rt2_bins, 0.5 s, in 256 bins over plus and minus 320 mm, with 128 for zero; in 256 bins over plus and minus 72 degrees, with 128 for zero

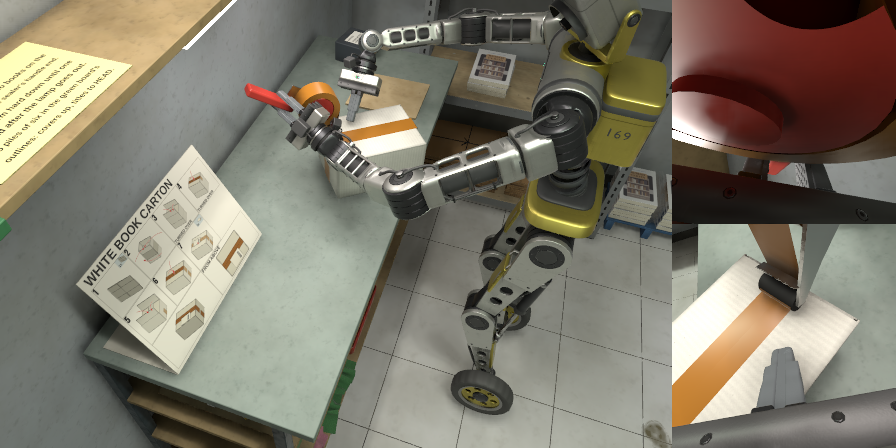R 564 -36 150, 0 67 -74, 100 1 1, 0. L 687 140 289, 89 -24 38, 44 36 -82, 22. Base. Camera 130 1109 1082, 26 -61 -75, -92 -39 0

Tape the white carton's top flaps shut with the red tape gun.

0 128 128 128 128 128 128 255 150 148 101 105 154 125 255 128 128 128
